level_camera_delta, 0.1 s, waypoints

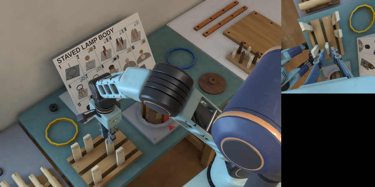R -104 1096 670, 0 100 0, -67 0 74, 24. Base. Camera 2028, 1 78 62, 100 -1 0

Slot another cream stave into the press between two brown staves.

R501503499499501500500
